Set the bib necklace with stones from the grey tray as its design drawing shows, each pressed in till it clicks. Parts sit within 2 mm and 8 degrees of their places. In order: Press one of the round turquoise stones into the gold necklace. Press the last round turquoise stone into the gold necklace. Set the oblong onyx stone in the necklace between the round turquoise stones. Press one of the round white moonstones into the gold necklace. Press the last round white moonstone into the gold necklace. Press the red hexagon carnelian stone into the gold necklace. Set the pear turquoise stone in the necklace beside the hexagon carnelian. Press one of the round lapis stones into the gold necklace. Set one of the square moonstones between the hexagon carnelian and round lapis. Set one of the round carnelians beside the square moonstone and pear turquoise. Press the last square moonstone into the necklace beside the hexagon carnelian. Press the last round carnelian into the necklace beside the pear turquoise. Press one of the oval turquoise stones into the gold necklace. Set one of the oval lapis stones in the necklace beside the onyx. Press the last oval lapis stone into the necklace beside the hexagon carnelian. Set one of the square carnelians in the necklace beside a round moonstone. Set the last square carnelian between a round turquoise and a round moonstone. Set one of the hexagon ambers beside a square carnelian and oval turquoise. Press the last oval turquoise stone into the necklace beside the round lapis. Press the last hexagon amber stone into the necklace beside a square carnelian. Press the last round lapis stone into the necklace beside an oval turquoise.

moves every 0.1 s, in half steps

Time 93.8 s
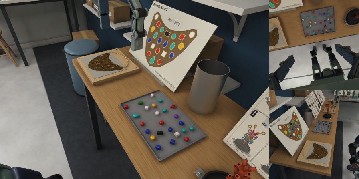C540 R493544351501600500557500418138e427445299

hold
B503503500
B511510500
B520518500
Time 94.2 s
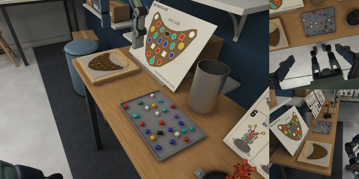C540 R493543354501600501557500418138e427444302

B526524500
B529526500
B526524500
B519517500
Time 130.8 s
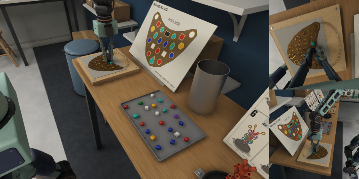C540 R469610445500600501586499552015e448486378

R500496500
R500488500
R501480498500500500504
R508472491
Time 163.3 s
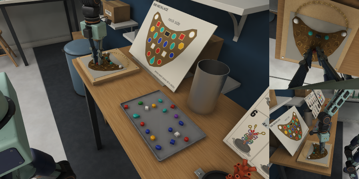C540 R458609438501600501587500451017e434479377

R501480496500500500504
R506472487500502500500
R515468476500506500500
R528466453500512500500
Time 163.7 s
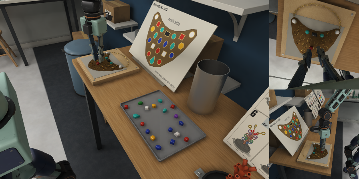C540 R460603434501600501586500449022e434474374

R538468435500516500500
R547470422499520502500e507460457
R550474414499524502500
R553478409498526499500
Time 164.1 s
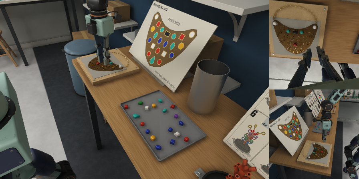C540 R470596416501600501576500435022e436465364

R554482407498526499500
R553488411499526502500
R553494411497526500500
R554500410498526499500
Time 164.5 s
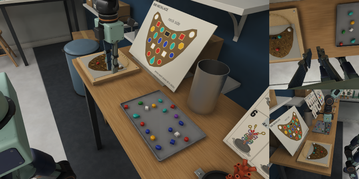C540 R480594399501600501564500423022e440459354

R553506409498526499500
R553512409499526502500
R551518410499526502500
R554524410498528499500
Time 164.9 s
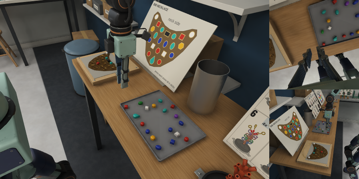C540 R493597376501600501545500411022e446457348

R553526411498526499500
R548530420500526500500
R542536428500526500500
R531538447498522499500
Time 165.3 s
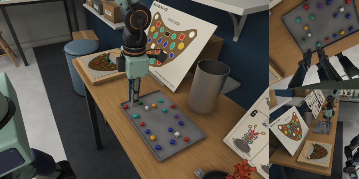C540 R503604359501600501527500404022e456459344

R521538465498518499500
R511530483498512499500
R504520495500508500500
R500510500500504500500
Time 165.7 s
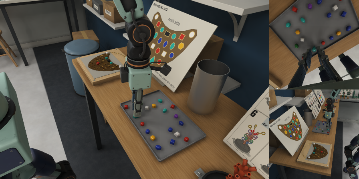C540 R505610356501600500519500402022e462463345

R500504500
R500502500
hold
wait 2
R500506500
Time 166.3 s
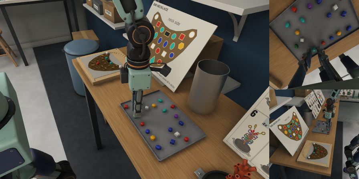C540 R505610356501600500518500402022e462464346

R502512501
R500514503
R499512502
R500510500
